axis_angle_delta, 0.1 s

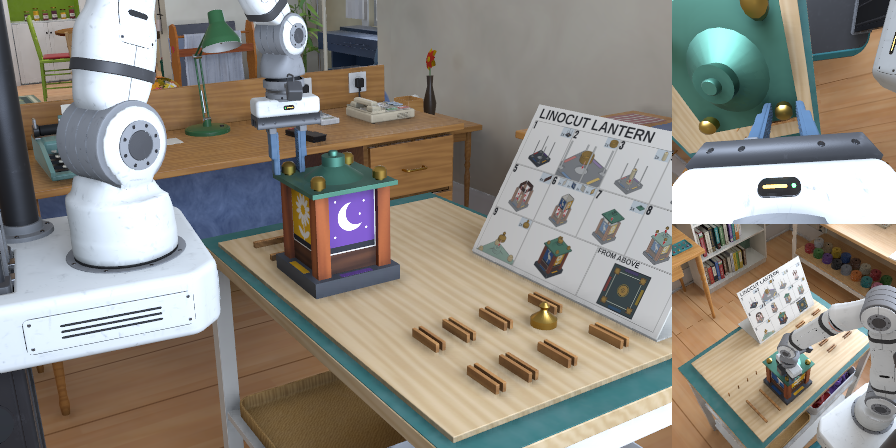R 365 181 1024, 0 0 -100, -100 3 0, 33. Base. Camera -30 -1060 1368, 34 88 -33, 93 -37 -3

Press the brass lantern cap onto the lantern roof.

position: 0.0 0.0 1.1; rotation: -0.03 0.03 1.00 0.1; gripper: 3.8
